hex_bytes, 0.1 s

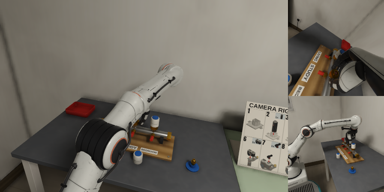R -3 494 731, 1 100 1, -92 0 39, 32, tips 22 40 176, 35 93 179, 9 92 178, -14 61 80, -31 59 72. Base. Camera 595, 3 44 90, 100 -8 0

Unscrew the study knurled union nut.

8008008008098079C5BF77FF7F0801807818803800811802800800800800800800800800800
